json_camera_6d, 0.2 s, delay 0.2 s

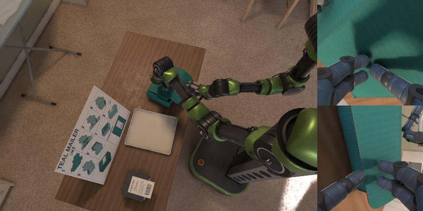R 172 -103 1242, -71 -26 65, -42 -58 -70, 15, tips 0 -15 144, 12 18 145, -12 15 145. L 45 -144 1230, 37 2 93, -82 47 31, 1, tips 0 8 144, 12 -10 147, -12 -9 147. Base. Camera 1197, -1 -37 -93
{"right": {"position": [0.172, -0.103, 1.242], "rotation": [-0.560, 0.772, -0.301, -0.423, -0.579, -0.697], "gripper": 0.015, "thumb": [0.000, -0.015, 0.144], "index": [0.012, 0.018, 0.145], "middle": [-0.012, 0.015, 0.145]}, "left": {"position": [0.045, -0.144, 1.230], "rotation": [0.434, 0.881, -0.191, -0.823, 0.473, 0.315], "gripper": 0.001, "thumb": [0.000, 0.008, 0.144], "index": [0.012, -0.010, 0.147], "middle": [-0.012, -0.009, 0.147]}, "base": [0.000, 0.000, 0.000]}

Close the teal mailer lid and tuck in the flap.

{"right": {"position": [0.194, -0.091, 1.228], "rotation": [-0.557, 0.773, -0.303, -0.424, -0.579, -0.696], "gripper": 0.022, "thumb": [0.000, -0.020, 0.146], "index": [0.012, 0.019, 0.147], "middle": [-0.012, 0.018, 0.146]}, "left": {"position": [0.058, -0.129, 1.245], "rotation": [0.434, 0.880, -0.196, -0.821, 0.475, 0.316], "gripper": 0.005, "thumb": [0.000, 0.012, 0.146], "index": [0.012, -0.009, 0.147], "middle": [-0.012, -0.010, 0.147]}, "base": [0.000, 0.000, 0.000]}
